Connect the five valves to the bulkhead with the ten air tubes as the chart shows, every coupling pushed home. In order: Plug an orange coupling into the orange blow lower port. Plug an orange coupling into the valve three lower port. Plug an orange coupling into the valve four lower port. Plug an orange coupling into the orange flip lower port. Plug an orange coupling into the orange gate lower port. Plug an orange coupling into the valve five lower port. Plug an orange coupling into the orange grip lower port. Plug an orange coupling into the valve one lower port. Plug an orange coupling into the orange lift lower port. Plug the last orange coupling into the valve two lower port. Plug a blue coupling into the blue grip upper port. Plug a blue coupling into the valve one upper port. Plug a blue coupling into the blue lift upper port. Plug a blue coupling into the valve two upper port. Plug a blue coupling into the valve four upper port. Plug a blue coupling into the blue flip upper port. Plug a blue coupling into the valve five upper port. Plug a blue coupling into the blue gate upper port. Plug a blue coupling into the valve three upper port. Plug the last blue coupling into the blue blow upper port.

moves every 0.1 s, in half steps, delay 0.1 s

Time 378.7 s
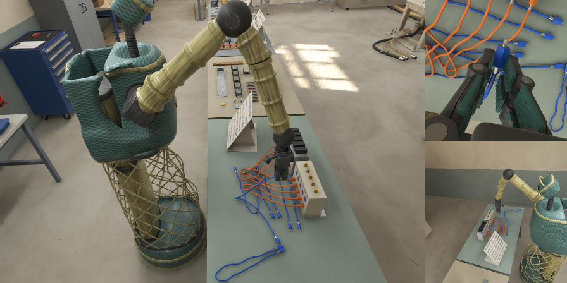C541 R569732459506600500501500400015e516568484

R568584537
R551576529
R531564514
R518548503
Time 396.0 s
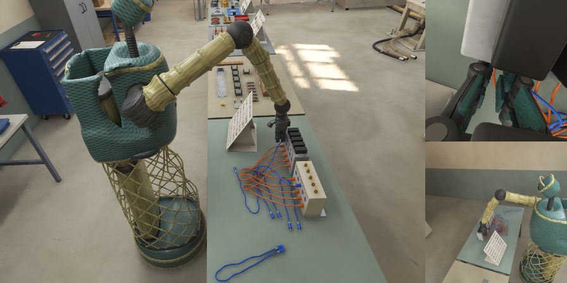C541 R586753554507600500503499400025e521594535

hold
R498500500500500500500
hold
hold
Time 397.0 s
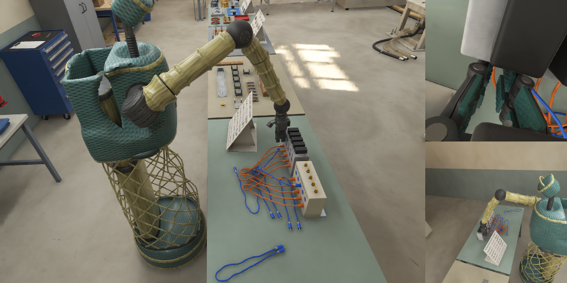C541 R585754554507600500502500400003e521594535

R506498500
R508500500
R508500498
R508500498
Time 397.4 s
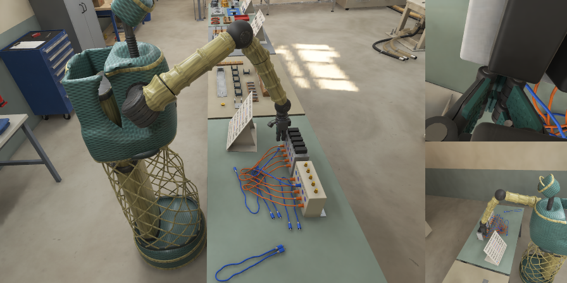C541 R586754554507600500502499400000e521594535

hold
hold
R506500500500500494500
R504502500501500486500
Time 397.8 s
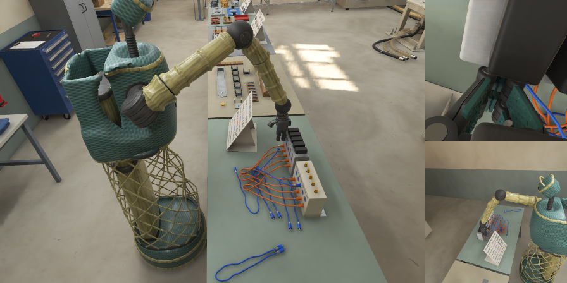C541 R586754554508600500502500400000e521594535

R500502500501500480500
R504502500499500484500
R508500500
R512498501
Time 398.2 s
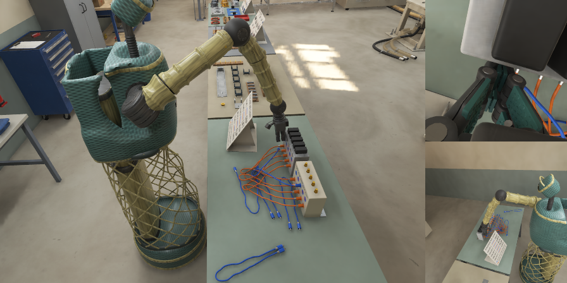C541 R586754553518598499502499400000e519593539

R516498501
hold
R502500500500500500500
R502500500500500498500
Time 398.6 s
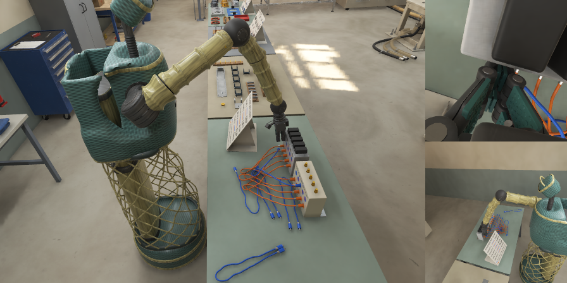C541 R586754553516599499502499400000e519593539

hold
hold
hold
hold
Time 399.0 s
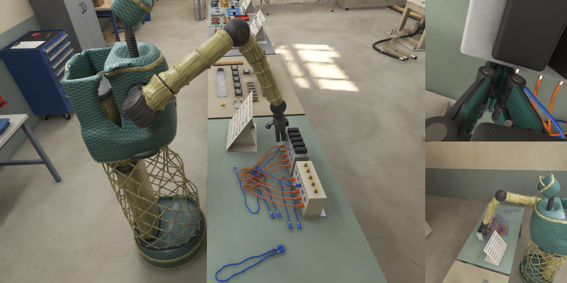C541 R586754553517599499502499400000e519593539

R498494500502500502522
R494486502502498506500
R484472501500496510500
R476460499499494512500
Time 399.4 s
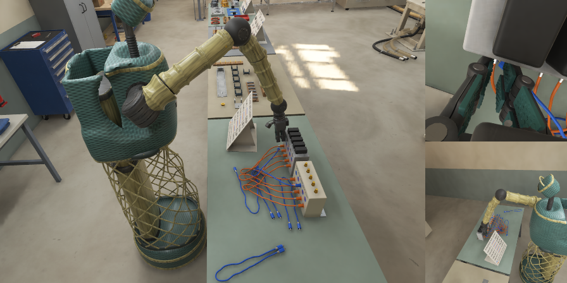C541 R584751553513599500504500400022e518590537

R472450491499486512500
R473446481500474510500
R478454463498460510500
R483466447498448510500
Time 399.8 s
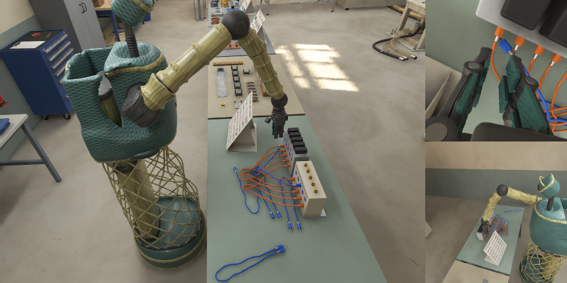C541 R579741549506600500522499403022e517581527

R489478433498438510500
R492488422495434512500
R494492418493432512500
R494494420492432510500
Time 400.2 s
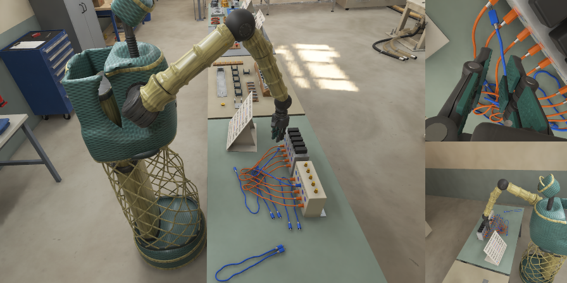C541 R577737533498600498565500424022e521577508

R494494430492438508500
R495494442492450506500
R498494458494464502500
R497496474496478502500
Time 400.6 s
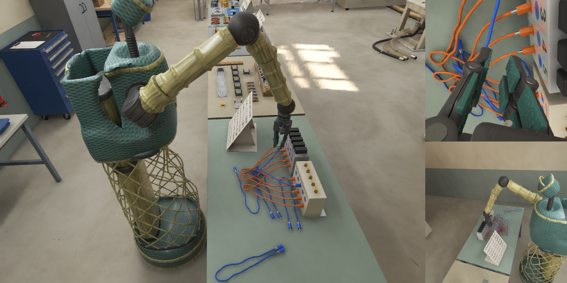C541 R576736520496600492589500455022e522576497

R499498490498490502500
R500500498
hold
hold
R498508508498502500503
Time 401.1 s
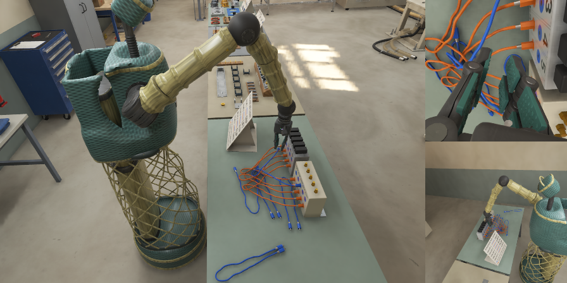C541 R576736518496599491591500459022e522576496

R497520516498504500500
R497538528498508500497
R496550536496510502500
R494560536496510502500
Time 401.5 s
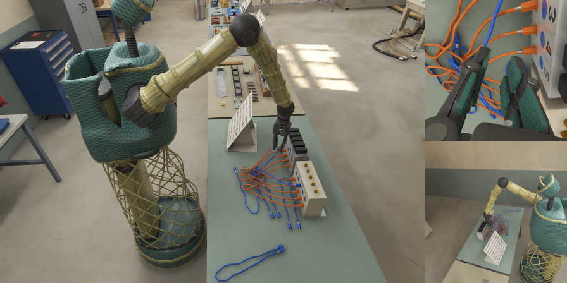C541 R576742523495599490589500455021e525582504

R494562532498510502500
R497558520
R500552510500504500500
R500544504
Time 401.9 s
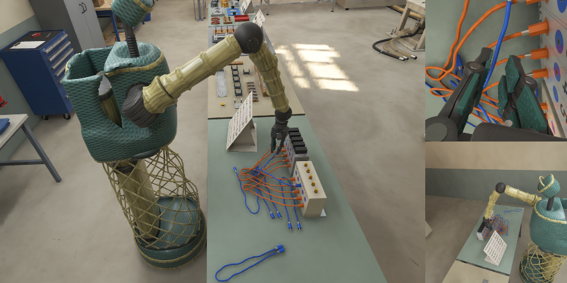C541 R575755528493599488587500450020e529593511

R498536500
R498526500
R500516500
hold
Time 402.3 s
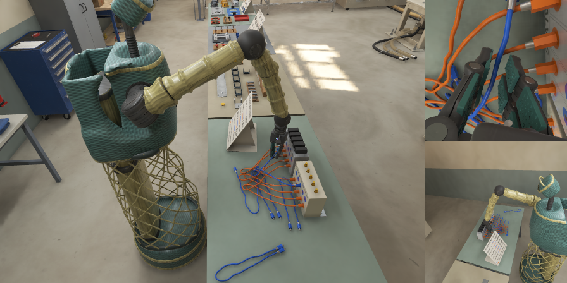C541 R575762529493599488586500449020e531598512

hold
hold
R498500500500500500480
hold
hold
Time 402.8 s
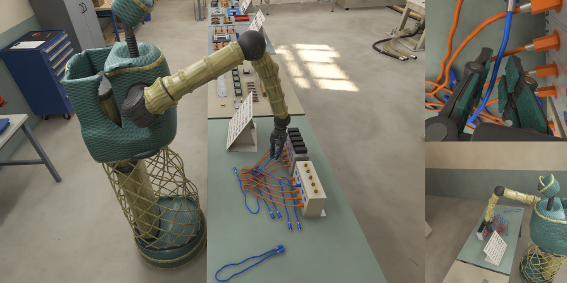C541 R575762529493599488586500449008e531598512

hold
hold
hold
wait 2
R500494502
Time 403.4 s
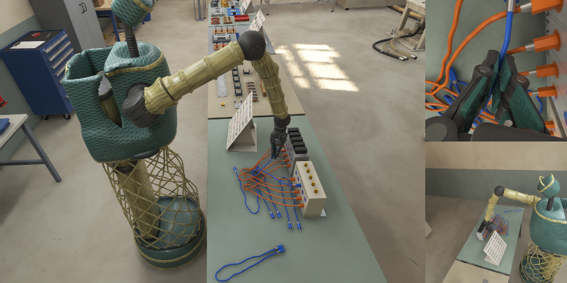C541 R575762529493599488586500449005e531598512

R498486502
R490476502498498500500
R482470501498494500500
R466470500496488502500
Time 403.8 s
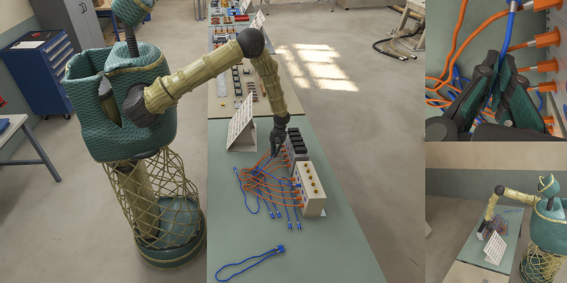C541 R573758529493599487587500451005e529593513

R450478498496482502500
R436488495494474504500
R428496492492470504500
R432506493492474504500
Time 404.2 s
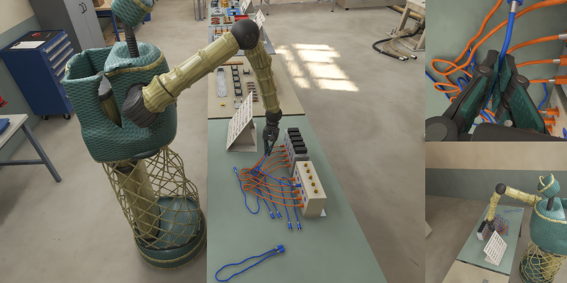C541 R560755527495598482595499468005e524587519

R444514495494478504500
R460526498496486502500
R472534499498494500500
R480536499
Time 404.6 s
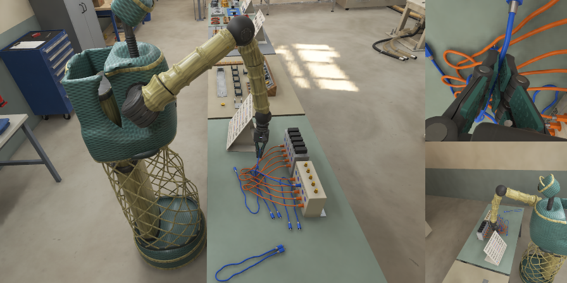C541 R551760527496597478598499478005e522589528

R486532499
R490522500
R496512500
R498506500
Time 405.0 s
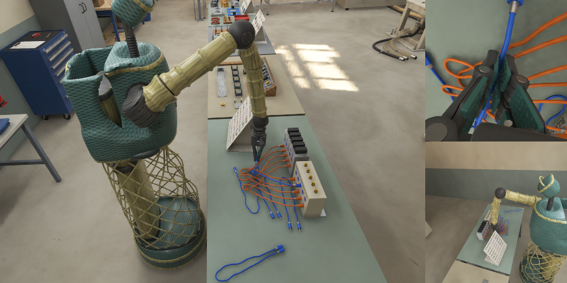C541 R548765526496597478598499478005e523593531

hold
hold
R498500500500500500523
hold
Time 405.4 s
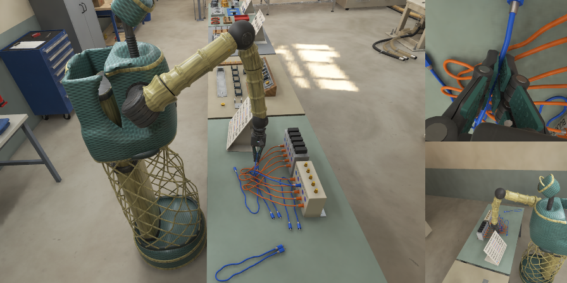C541 R548766526496597478598499478009e523593531

R500500500
hold
R500498500
R500490500
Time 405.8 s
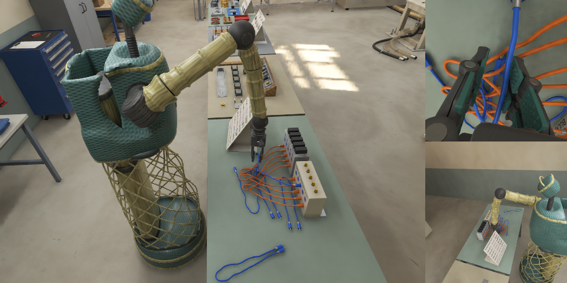C541 R548766526496597478598499478028e523593531

R500478500
R500456502500498500500
R502434504504496500500
R511418515512492499500
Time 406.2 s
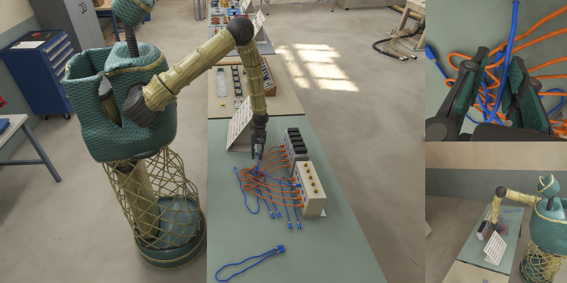C541 R549757527496598479598499480028e520585527

R519412525520486497500
R528430535528478497500
R532454540532474498500
R530478534528480497500
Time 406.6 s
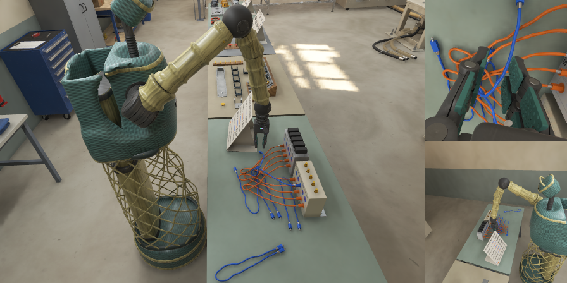C541 R554742534500600497600500494028e519573505

R521494523522486499500
R509500512512492501500
hold
hold
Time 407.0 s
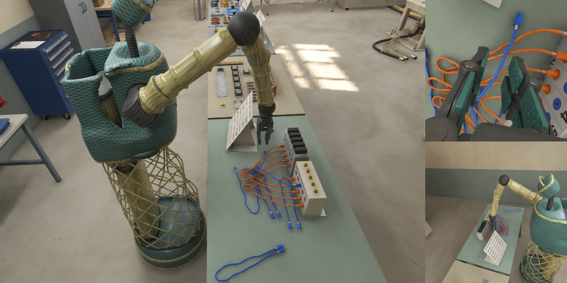C541 R557741537500600507600500501028e521575494

hold
R511500511500498500500
R527502523500494500500
R546502536500488500500
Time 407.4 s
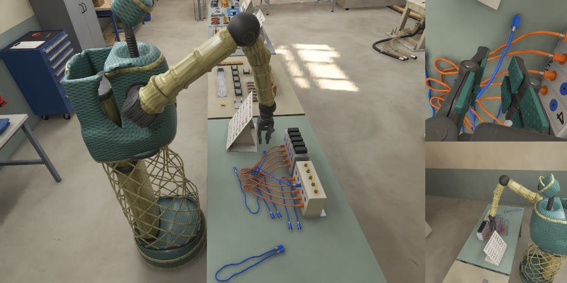C541 R559741539500600507600500503028e522577494

R556502543500486500500
R550500539500488500500
R535500528500492500500
R517498515
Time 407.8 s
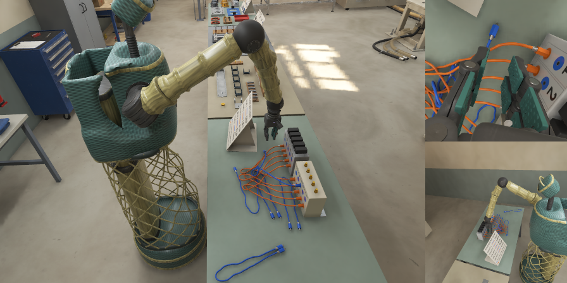C541 R570741547499600507599500512028e526583493

R504498504500498498500
hold
hold
R496518506494508500503
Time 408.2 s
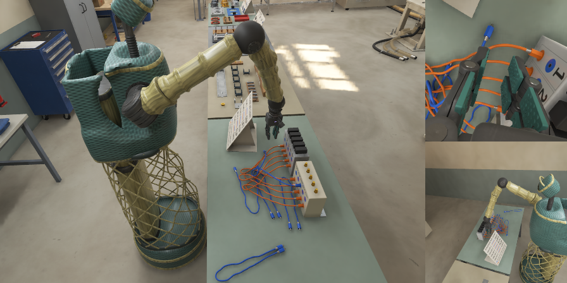C541 R570741548500600507599499513028e526583494

R489540511486516499500
R481564521476526499500e500534612
R479578527468532500496e506558614
R479586523468532500500e506572614
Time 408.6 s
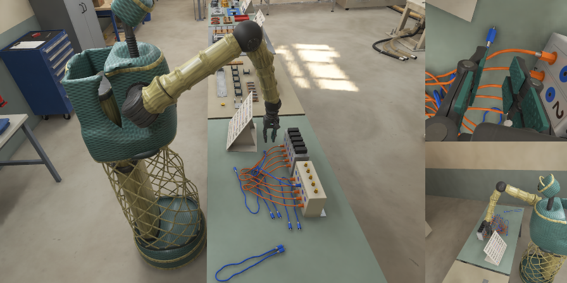C541 R567753552499600490600500495029e527591514

R483582517474528501500e503574604
R488574509484516501500e504566572
R494564504494506500500
R498544498
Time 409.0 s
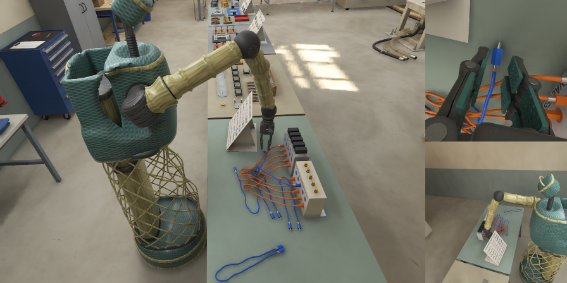C541 R564770554496597478598500482027e529606530

R498526492
R497512488
R495504486
R497502484
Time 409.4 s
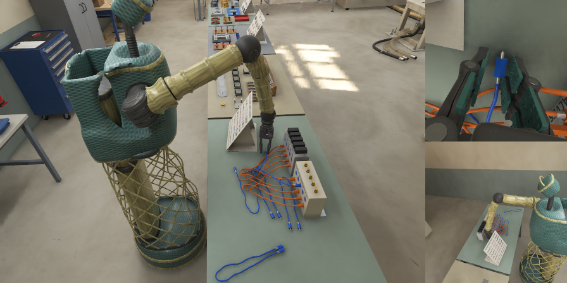C541 R564774552497598478598499482027e530608530

R497502482
R497502482
R497500482
R497500486
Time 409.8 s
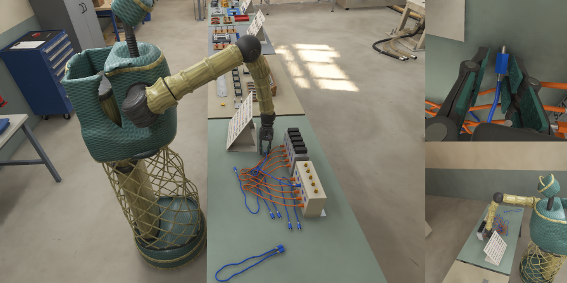C541 R563774548497598478598499482027e530607529

R497500490
hold
hold
hold
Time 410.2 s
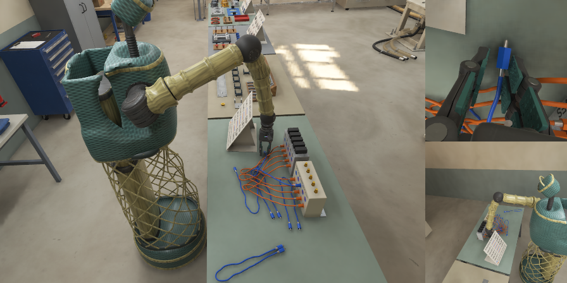C541 R563774547497598478598499482027e530607528

R500500500500500500473
hold
hold
hold
hold
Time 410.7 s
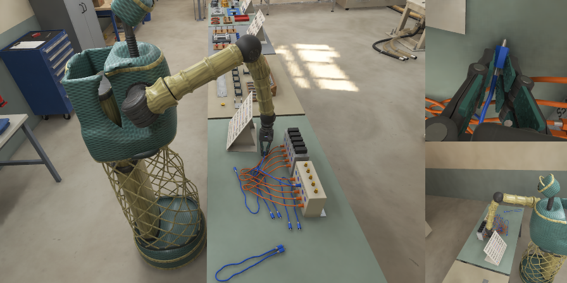C541 R563774546497598478598499482013e530607528

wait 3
R500498504502500500500
R502496510506502498500
R505496518516504497500
R509496526524508495500
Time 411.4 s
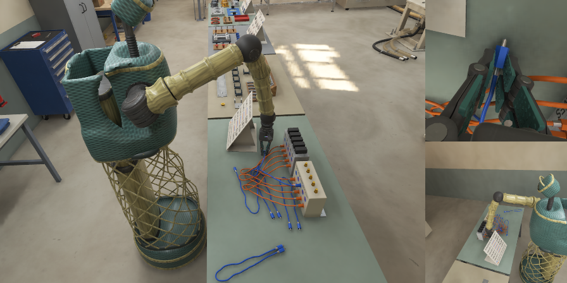C541 R563773549497599484598499480013e531606525

R511498531528512493500
R510502533528514491500
R509502526524512493500
R505502518516506497500
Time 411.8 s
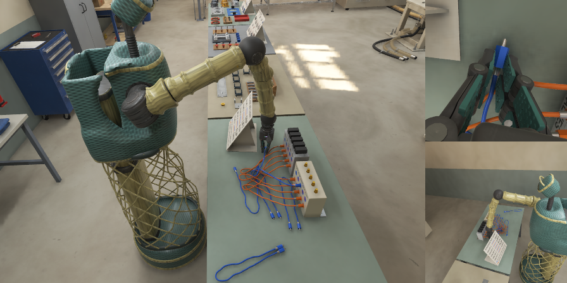C541 R565774555502600503596499471013e533606517

R504500508508502498500
hold
hold
hold
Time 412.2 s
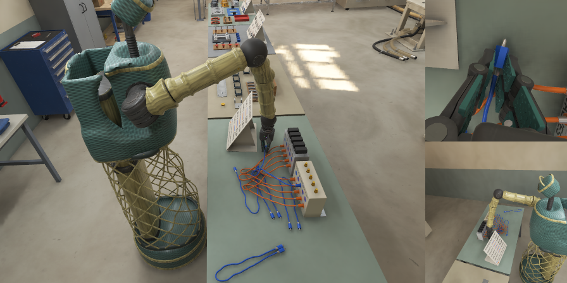C541 R566774556502600507595500470013e534606515

R500502500500500500508
R500506500
R500510500
R498510502
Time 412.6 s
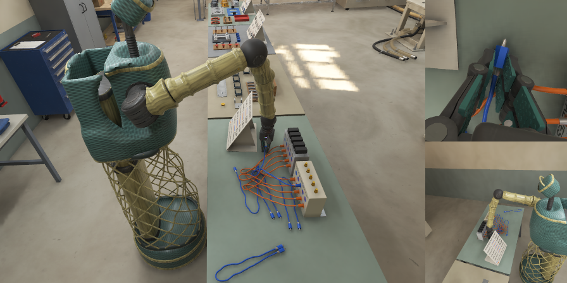C541 R566775556502600507595500470014e534607515

R498508502
R500508500
R500506498
R500508498
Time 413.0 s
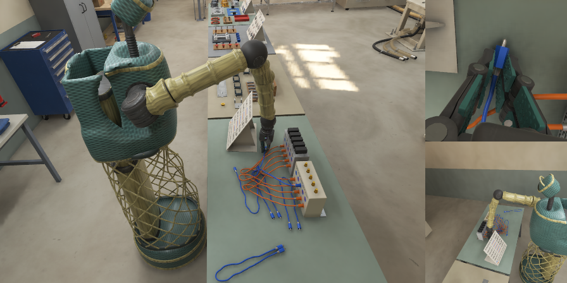C541 R566776556502600507595500470014e535608515

R500510500
hold
hold
R500506500
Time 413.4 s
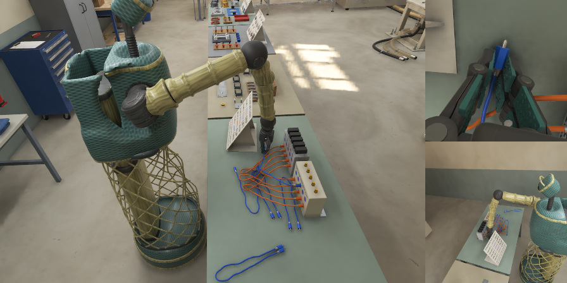C541 R566777556502600507595500470014e535609515

hold
hold
R500504500500502500490
hold
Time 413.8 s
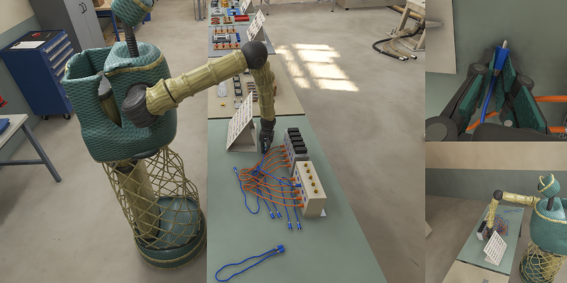C541 R566777556502600507595500470014e535609515

hold
R500504500498500500500
hold
hold
